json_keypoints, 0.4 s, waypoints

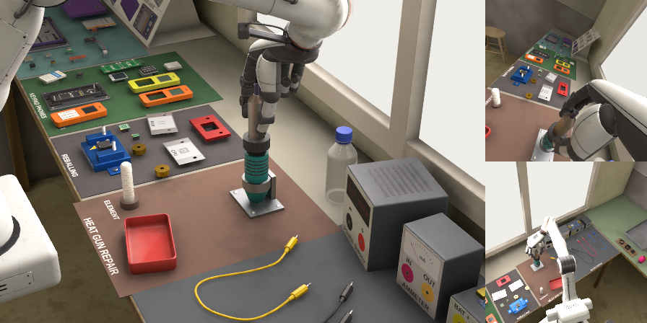R 585 -91 191, -18 5 -98, 27 96 0, 45, tips 22 32 177, 34 96 178, 9 99 178, -14 57 94, -30 56 85. Camera -26 -1165 844, 41 75 -52, 88 -48 -1
{"arm": {"points": [606.6, -96.9, 309.4, 576.6, -122.1, 191.5, 594.3, -59.8, 191.4], "thumb": [21.8, 31.7, 176.7], "index": [33.5, 96.2, 178.3], "middle": [9.3, 99.2, 178.3], "ring": [-14.3, 56.7, 93.8], "little": [-30.1, 55.6, 84.6]}}

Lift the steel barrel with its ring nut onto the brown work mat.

{"arm": {"points": [584.6, -90.1, 325.6, 577.3, -113.7, 205.6, 590.0, -66.4, 205.6], "thumb": [20.9, 39.1, 176.8], "index": [33.6, 86.3, 178.3], "middle": [9.2, 90.0, 178.2], "ring": [-14.4, 56.7, 93.8], "little": [-30.1, 55.8, 83.9]}}
